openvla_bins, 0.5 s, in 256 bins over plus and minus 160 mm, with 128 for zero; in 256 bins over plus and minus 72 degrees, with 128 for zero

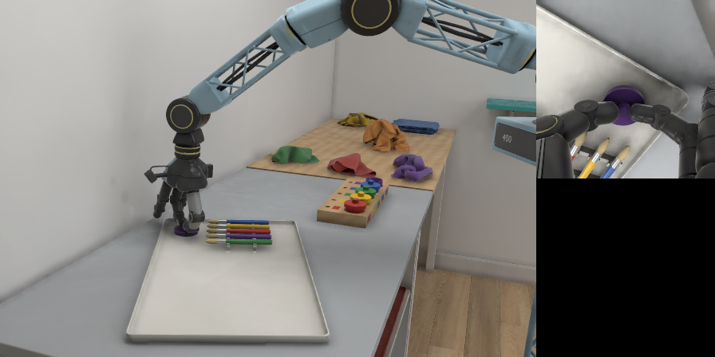R -200 116 1456, -7 95 29, -50 -29 82, 12, tips 0 -20 157, 30 107 171, 0 15 159, -30 112 167. Base. Camera 510, 4 -97 -25

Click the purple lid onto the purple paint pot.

133 114 128 128 128 128 0 128 125 130 128 130 127 128 130 130 128 124 131 128 128 128
